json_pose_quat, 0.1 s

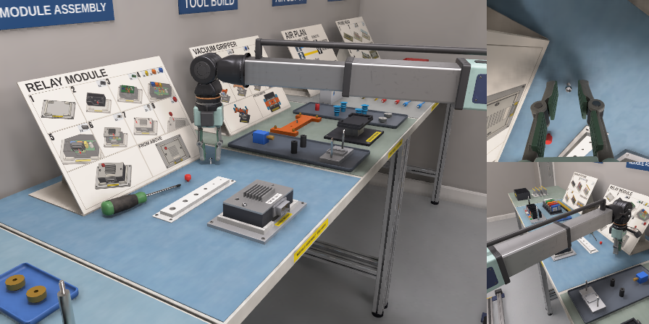R 294 -853 26, 0 0 -100, -50 87 0, 27. Camera 1189 -180 446, -78 -50 -37, -53 85 -1
{"arm": {"position": [0.294, -0.853, 0.026], "rotation": [0.002, -0.258, 0.966, -0.001], "gripper": 0.027}}

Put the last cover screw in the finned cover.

{"arm": {"rotation": [-0.003, -0.258, 0.966, -0.002], "gripper": 0.000}}
